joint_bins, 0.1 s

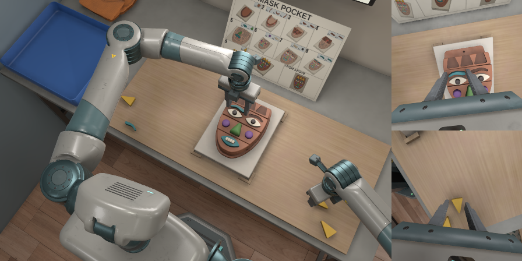R joints 72 67 -85 128 -103 85 4, 453 -343 53, 0 0 -100, 84 -54 0, 50. L joints 91 20 -97 97 90 -83 -103, 596 34 108, 0 0 -100, 0 -100 0, 58. Torso joints 692. Base. Camera 66 -211 1264, 30 26 -92, 51 -86 -8

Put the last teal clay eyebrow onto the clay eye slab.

128 128 128 128 128 128 128 100 129 128 129 128 129 127 128 136 128 128 128 128
